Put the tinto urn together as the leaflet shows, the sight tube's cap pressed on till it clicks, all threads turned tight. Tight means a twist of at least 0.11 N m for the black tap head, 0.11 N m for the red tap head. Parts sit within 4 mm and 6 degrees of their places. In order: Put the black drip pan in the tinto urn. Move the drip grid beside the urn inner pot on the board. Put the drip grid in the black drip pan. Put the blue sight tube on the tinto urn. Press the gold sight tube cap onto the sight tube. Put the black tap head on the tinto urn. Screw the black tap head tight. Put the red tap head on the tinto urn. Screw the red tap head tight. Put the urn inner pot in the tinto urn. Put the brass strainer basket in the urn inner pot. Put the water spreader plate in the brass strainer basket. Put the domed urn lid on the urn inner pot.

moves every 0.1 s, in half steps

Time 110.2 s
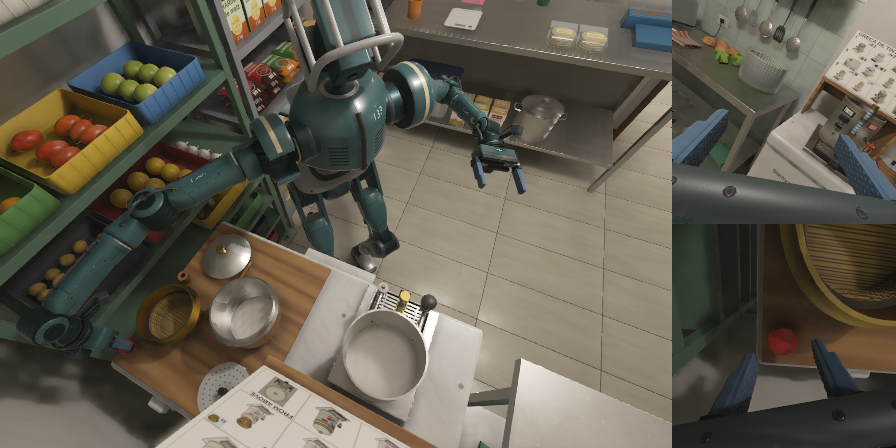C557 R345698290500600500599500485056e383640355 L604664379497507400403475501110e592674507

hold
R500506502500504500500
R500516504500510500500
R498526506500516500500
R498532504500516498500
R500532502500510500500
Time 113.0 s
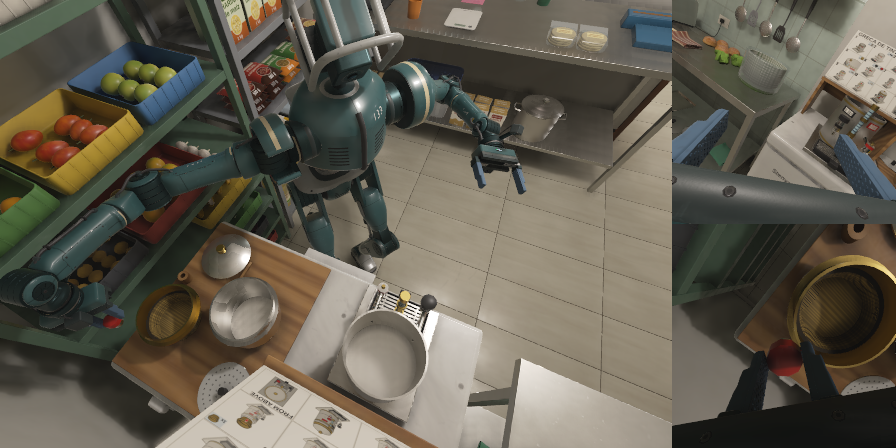C557 R357673301499600500586501552035e375639371 L604664379497507400403475501110e592674507

R593482516502430498500e493512522 Le500504500
R597488515502432498500
R599490513502432498500
R603492513502430498500
R605494513502430498500
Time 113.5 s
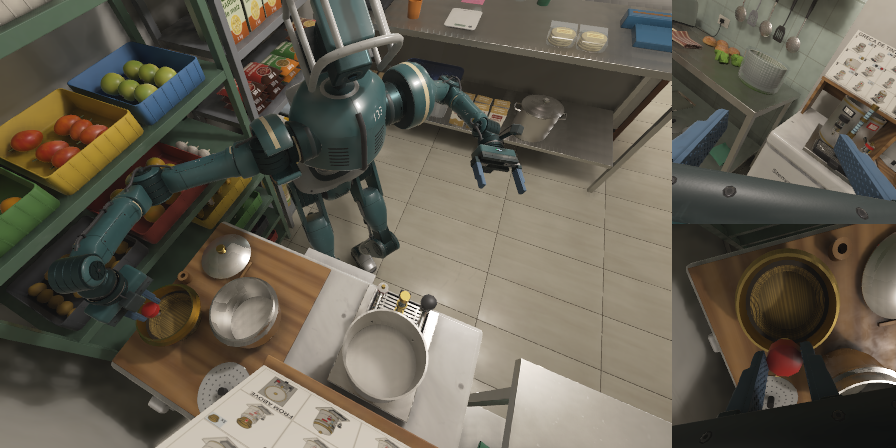C557 R382669304499600500538501593035e374640374 L604664379497507400403475501110e592675506

R603496511502432496500
R603494511502432496500
R603494511500432498500
R605494511500432498500
R603494513502434498500
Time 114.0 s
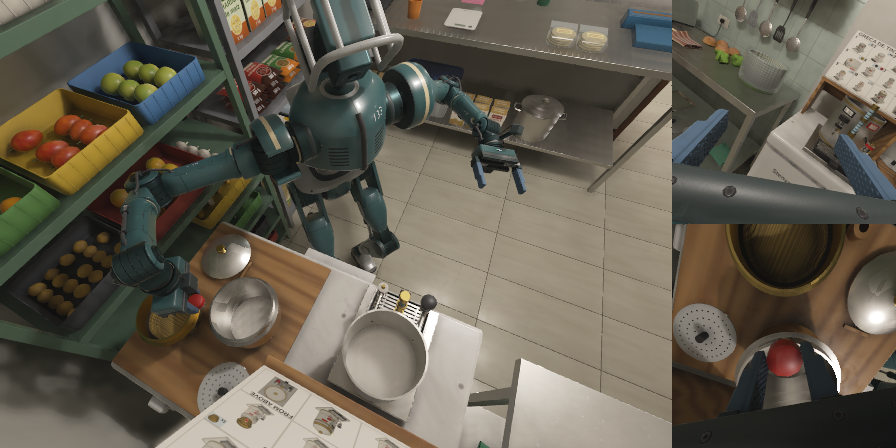C557 R407667307500600500482500598035e375639369 L604664379497507400403475501110e592675506

R603494513502432498500
R602494511500432498500
R602494511500432498500
R601494513500432498500
R601494513500434498500e542486443
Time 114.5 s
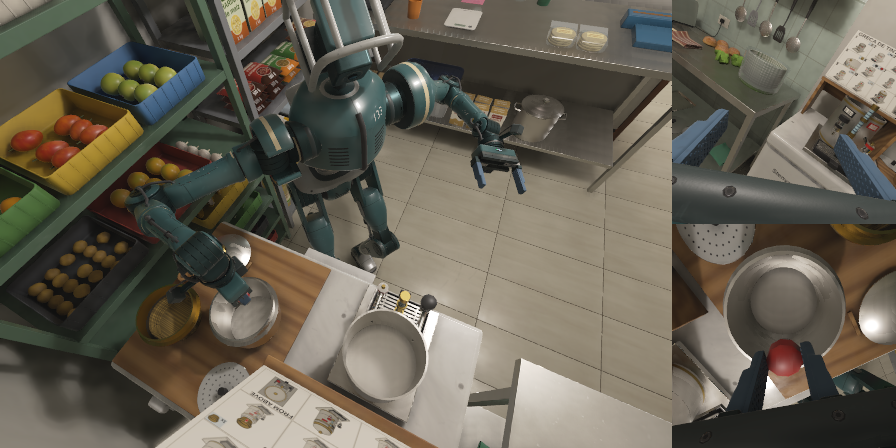C557 R437665311500600500423500564035e383637356 L604664379497507400403475501110e592675506

R602492511502434498500e548484439
R602492511500434498500e554478439
R603494511500432498500e558482440
R601492513500432500500
R600494511500432498500
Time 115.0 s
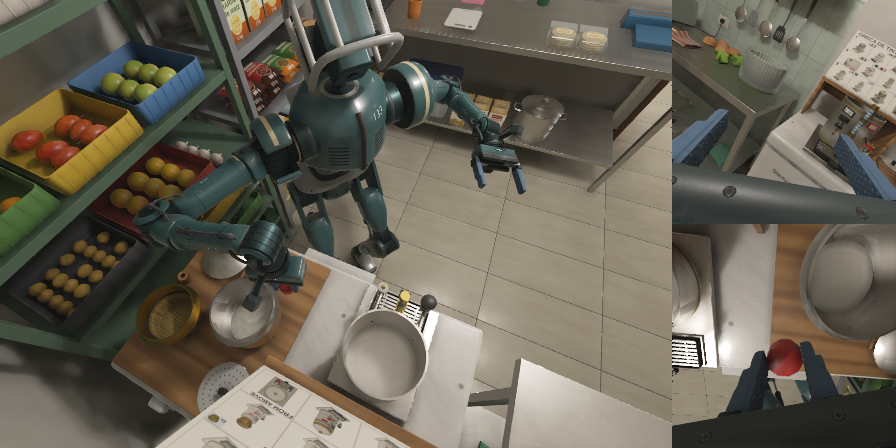C557 R461664313500600500401500513035e398633339 L604664379497507400403475501110e592674507

R602494511500434498500
R601494513500434498500
R601492513500432498500
R602494511500432498500e591484462
R602496511500432500500e588468472
